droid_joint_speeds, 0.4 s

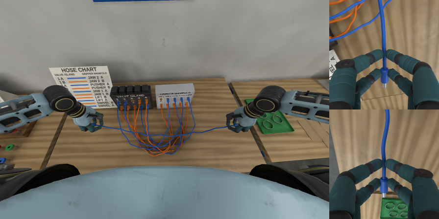R joints -17 106 -8 132 84 -61 35, 328 -334 1067, 0 0 -100, 99 17 0, 2, tips 19 -9 130, 19 9 129, -19 12 130, -19 -12 130. L joints 12 93 -32 131 78 -73 32, 329 340 1066, 0 0 -100, -99 17 0, 2, tips 19 9 130, 19 -9 129, -19 -11 130, -19 13 130. Torso joints 891. Base. Head 0 60. Camera 120 4 1575, 51 0 -86, 0 -100 0

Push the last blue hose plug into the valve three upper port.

[-0.02, -0.01, 0.02, -0.02, 0.01, 0.00, -0.02, 1.00, 0.000, 0.000, 0.000, 0.000, 0.000, 0.000, 0.000, 0.000, 0.000, 0.000, 0.000, 0.000, 0.01, -0.04, 0.01, -0.01, -0.01, -0.04, 0.00, 1.00, 0.000, 0.000, 0.000, 0.000, 0.000, 0.000, 0.000, 0.000, 0.000, 0.000, 0.000, 0.000, 0.000, -0.029, 0.065, 0.218, 0.00, 0.00]
